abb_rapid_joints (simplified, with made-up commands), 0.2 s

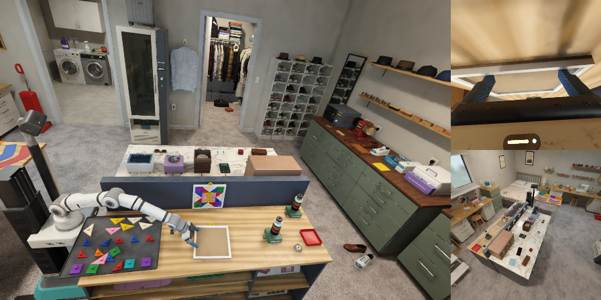R joints 17 61 51 18 28 -25, 903 -222 24, 67 -5 -74, 8 100 0, 110. Torso joints 359. Base. Camera 802 -1061 1255, 20 83 -53, 98 -16 13
MoveAbsJ [16.9,60.8,50.9,17.8,28.3,-25.1], v10, fine, tool0;
g_MoveTo 109.8;
Set_torso [359.5];
Set_base [0.0,0.0,0.0];

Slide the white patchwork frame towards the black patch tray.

MoveAbsJ [17.4,56.2,58.7,17.1,29.7,-26.2], v200, fine, tool0;
Set_base [-0.1,0.0,0.0];
